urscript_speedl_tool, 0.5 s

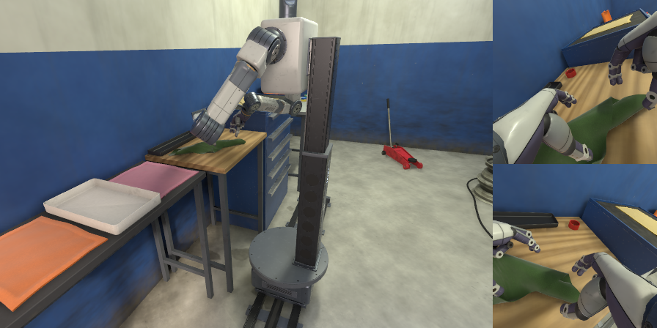R -77 425 1375, -28 96 -10, -32 0 95, 64, tips 15 7 125, 23 87 125, 6 87 126, -10 40 66, -22 39 59. L -196 443 1332, 21 94 28, 31 21 -93, 90, tips 14 6 124, 24 -99 126, 7 -99 126, -9 -40 66, -21 -39 59. Base. Camera 1343, -1 41 91, 100 3 0

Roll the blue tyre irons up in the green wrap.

speedl(in_tool([0.000, 0.000, 0.000, 0.00, 0.00, 0.00]), a=5) # right
rq_move(83) # right
set_thumb([0.000, 0.000, 0.000]) # right
set_index([0.000, 0.000, 0.000]) # right
set_middle([0.000, 0.000, 0.000]) # right
set_ring([0.000, 0.000, 0.000]) # right
set_little([0.000, 0.000, 0.000]) # right
speedl(in_tool([-0.013, 0.008, 0.062, 0.00, 0.00, 0.00]), a=5) # left
rq_move(15) # left
set_thumb([0.000, 0.000, 0.000]) # left
set_index([0.000, 0.000, 0.000]) # left
set_middle([0.000, 0.000, 0.000]) # left
set_ring([0.000, 0.000, 0.000]) # left
set_little([0.000, 0.000, 0.000]) # left
set_base([0.000, 0.000, 0.000])
